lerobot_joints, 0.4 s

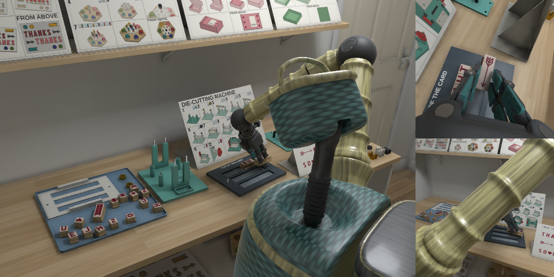R joints 159 43 -6 116 -86 -67 -45, 580 -615 85, -8 -52 -85, -99 15 0, 26. Torso joints 528. Camera -225 672 914, 58 -68 -45, -75 -66 3
{"j1.pos": 158.6, "j2.pos": 43.4, "j3.pos": -5.8, "j4.pos": 115.6, "j5.pos": -85.6, "j6.pos": -66.6, "j7.pos": -45.5, "grip.pos": 23, "t1.pos": 528.2}

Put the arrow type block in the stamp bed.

{"j1.pos": 157.6, "j2.pos": 42.7, "j3.pos": -3.8, "j4.pos": 116.5, "j5.pos": -85.0, "j6.pos": -67.3, "j7.pos": -43.7, "grip.pos": 0, "t1.pos": 528.0}
